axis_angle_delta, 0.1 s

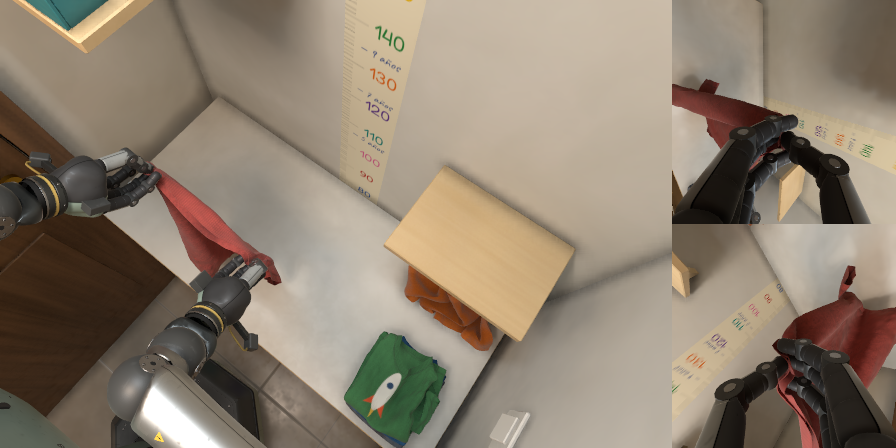R 542 -123 418, 76 16 -64, -62 49 -61, 0, tips 0 -4 142, 23 2 144, 0 12 147, -23 2 144. L 555 92 534, 75 -7 -66, 65 -6 75, 0, tips 0 5 145, 23 6 143, 0 -12 150, -23 5 143. Base. Camera 450 -357 1176, 30 19 -94, 55 -83 1

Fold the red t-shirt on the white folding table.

right position: -0.9 -2.1 2.1; rotation: -0.95 0.06 0.32 7.9; gripper: 0.0; thumb: 0.0 0.7 -0.4; index: 0.0 0.0 0.0; middle: 0.0 -1.1 -0.4; ring: 0.0 0.0 0.0
left position: -0.8 -0.5 -0.8; rotation: -0.10 1.00 0.00 1.2; thumb: 0.0 -1.4 -0.7; index: 0.0 0.0 0.1; middle: 0.0 1.8 -0.7; ring: 0.0 0.0 0.1
base: 0.0 0.0 0.0
